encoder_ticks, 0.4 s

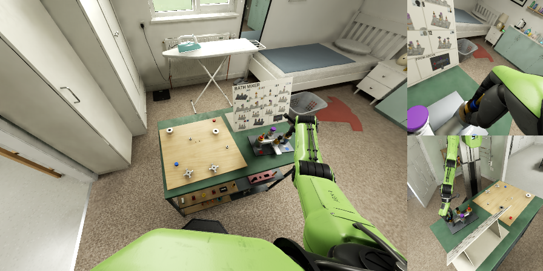R joints 43 24 43 -55 41, 666 -461 98, 10 8 -99, 63 -77 0, 14, tips 15 25 124, 15 64 126, 7 44 63, -10 42 56. Torso joints 786. Base. Camera 124 6 734, 60 5 -80, 9 -100 0
2539,2326,2534,1425,2517,14,15,25,124,15,64,126,7,44,63,-10,42,56,786,0,0,2048

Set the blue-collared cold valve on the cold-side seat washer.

2543,2323,2503,1455,2512,0,16,38,121,17,52,122,7,44,63,-10,42,56,787,0,0,2048
